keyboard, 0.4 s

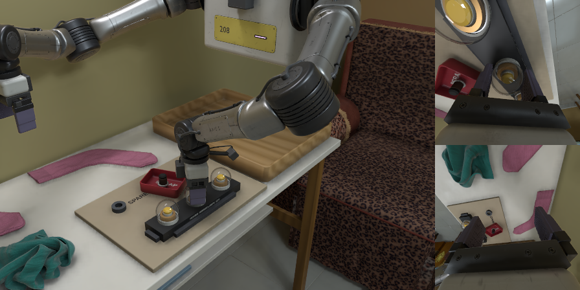R -452 400 844, 0 100 0, -76 0 65, 94. L -50 616 868, 0 100 0, 19 0 -98, 53. Base. Camera 683, 0 48 88, 100 -1 0

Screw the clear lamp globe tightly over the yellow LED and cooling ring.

L> a1 e1 z13
